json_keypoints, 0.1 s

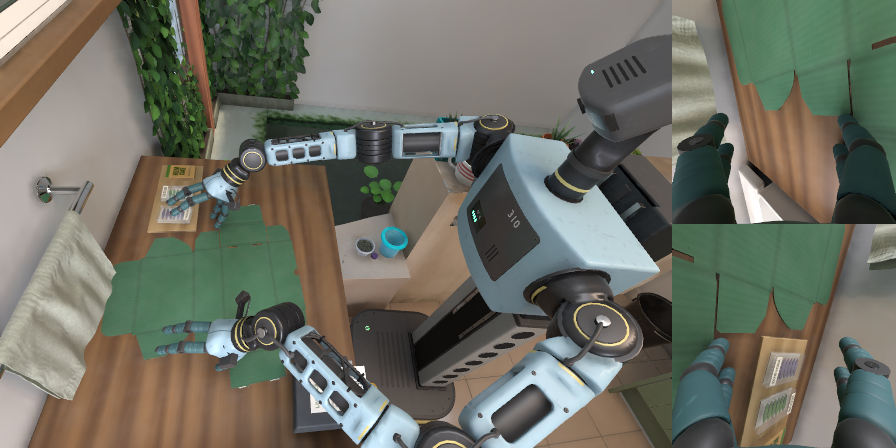R 766 -150 60, 62 35 -71, 62 34 71, 112, tips 19 -65 131, 19 66 131, -19 66 131, -19 -65 132. L 676 194 59, 70 -1 -71, -71 1 -70, 112, tips 18 64 132, 19 -66 131, -19 -66 131, -19 65 131. Base. Camera 521 400 743, -14 -63 -76, -98 1 18
{"right": {"points": [691.8, -191.5, 144.4, 725.1, -172.4, 13.0, 806.4, -127.2, 106.2], "thumb": [18.6, -65.5, 131.3], "index": [18.6, 65.8, 131.2], "middle": [-18.6, 65.7, 131.2], "ring": [-18.6, -65.0, 131.7]}, "left": {"points": [591.9, 194.7, 144.4, 629.6, 194.4, 12.8, 723.1, 192.9, 105.6], "thumb": [18.3, 64.5, 131.9], "index": [18.6, -66.0, 131.1], "middle": [-18.6, -66.0, 131.1], "ring": [-18.6, 65.1, 131.3]}, "base": [0.0, 0.0, 0.000]}

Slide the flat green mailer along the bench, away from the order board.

{"right": {"points": [692.0, -192.9, 141.7, 725.5, -173.9, 10.4, 806.6, -128.4, 103.7], "thumb": [18.1, -69.4, 130.0], "index": [18.6, 65.7, 131.2], "ring": [-18.6, -70.0, 128.7]}, "left": {"points": [591.5, 193.7, 142.5, 629.4, 193.4, 10.9, 722.8, 192.1, 103.7], "thumb": [19.3, 71.5, 128.9], "index": [18.6, -66.1, 131.0], "middle": [-18.6, -66.1, 131.0], "ring": [-18.6, 69.3, 129.6]}}
